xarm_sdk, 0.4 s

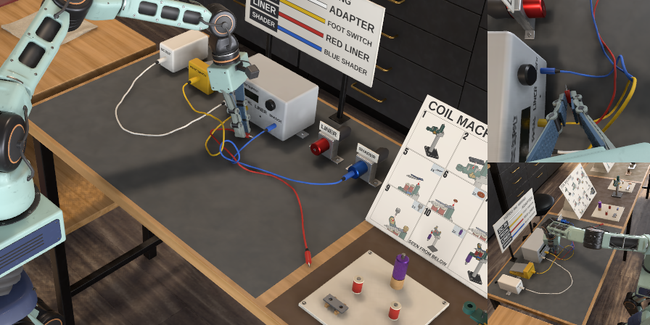R 663 -36 24, 7 -26 -96, -97 -26 0, 11. Base. Camera -510 -1113 1175, 58 53 -62, 70 -72 5
arm.set_servo_cartesian([662.9, -36.1, 24.1, -180.0, -15.3, -75.2])
arm.set_gripper_position(66)
base.move(0.0, 0.0, 0.0)

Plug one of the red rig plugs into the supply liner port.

arm.set_servo_cartesian([663.1, -36.2, 28.1, -180.1, -15.2, -71.2])
arm.set_gripper_position(0)
base.move(0.2, 0.0, 0.0)
